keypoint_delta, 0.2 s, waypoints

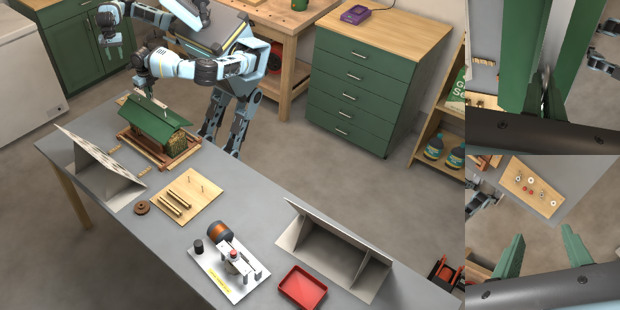R -644 1123 1829, 0 100 1, -99 0 -14, 50. L -423 1143 1516, 0 100 0, 67 0 74, 5. Base. Camera 1440, -2 72 70, 100 3 0

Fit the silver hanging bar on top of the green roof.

R500500500 L501506500495500494502500502 B500500500
